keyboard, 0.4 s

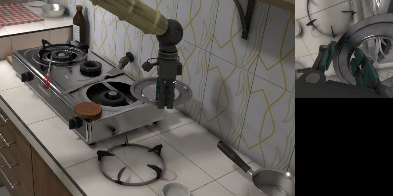R 107 655 1206, 2 100 -9, -8 9 99, 50. Camera 836, 4 48 88, 100 -8 0

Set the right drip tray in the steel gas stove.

> a82 r7 w36 q2 x14
